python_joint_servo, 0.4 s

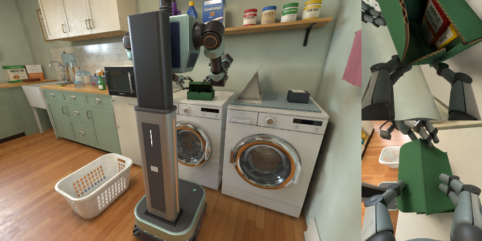R joints 39 -2 77 48 -111 20, 578 -54 1010, -7 71 -70, 100 5 -6, 72, tips 0 -45 146, 12 43 147, -12 45 147. L joints 4 -5 109 33 -62 -52, 597 93 969, 72 -53 -45, -23 43 -87, 41, tips 0 30 146, 12 -29 147, -12 -28 147. Torso joints 745. Base. Camera -800 -468 1195, 85 40 -35, 42 -91 -3
right.servo_j([0.681, -0.040, 1.341, 0.836, -1.942, 0.357])
right.gripper.move(0.072)
right.move_thumb(0.000, -0.045, 0.146)
right.move_index(0.012, 0.043, 0.147)
right.move_middle(-0.012, 0.045, 0.147)
left.servo_j([0.075, -0.086, 1.903, 0.579, -1.076, -0.913])
left.gripper.move(0.041)
left.move_thumb(0.000, 0.030, 0.146)
left.move_index(0.012, -0.029, 0.147)
left.move_middle(-0.012, -0.028, 0.147)
torso.move(0.745)
base.move(0.000, 0.000, 0.000)

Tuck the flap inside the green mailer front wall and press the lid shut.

right.servo_j([0.710, -0.053, 1.265, 0.810, -1.940, 0.311])
right.gripper.move(0.069)
right.move_thumb(0.000, -0.044, 0.146)
right.move_middle(-0.012, 0.042, 0.147)
left.servo_j([0.074, -0.086, 1.902, 0.580, -1.076, -0.915])
left.gripper.move(0.039)
left.move_thumb(0.000, 0.029, 0.146)
left.move_index(0.012, -0.024, 0.146)
left.move_middle(-0.012, -0.029, 0.146)
